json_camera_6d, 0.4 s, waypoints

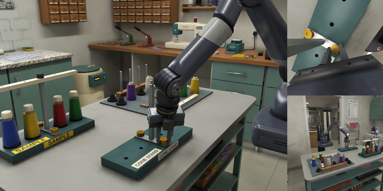R 67 145 904, -3 81 58, 99 -6 14, 26. Base. Camera 1274, -1 -95 -31
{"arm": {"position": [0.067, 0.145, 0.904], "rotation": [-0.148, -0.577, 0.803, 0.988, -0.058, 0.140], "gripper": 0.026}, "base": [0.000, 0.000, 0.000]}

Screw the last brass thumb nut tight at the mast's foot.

{"arm": {"position": [0.068, 0.146, 0.905], "rotation": [0.065, -0.583, 0.810, 0.997, 0.009, -0.073], "gripper": 0.000}, "base": [0.000, 0.000, 0.000]}
